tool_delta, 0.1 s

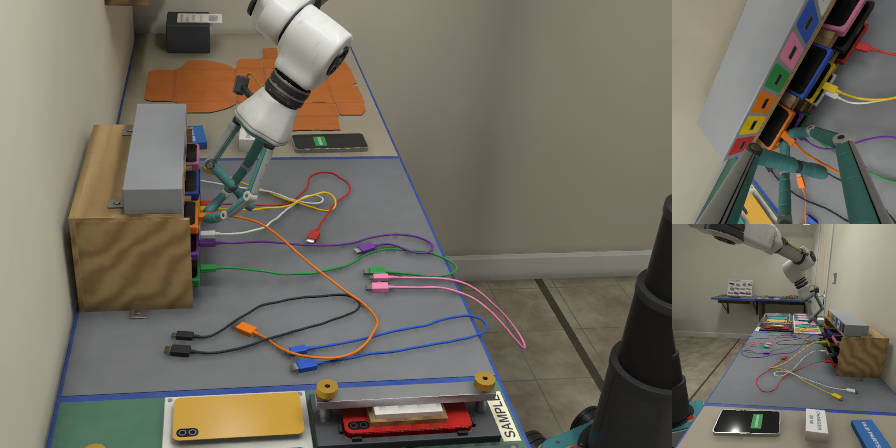R -158 613 1078, -52 85 -10, 84 53 11, 40, tips 0 53 155, 10 8 198, -10 8 198. Base. Camera 1596, 3 50 86, 100 -5 0

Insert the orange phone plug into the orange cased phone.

R500496503501500500485t500500500i485493495m515493495 B500500500
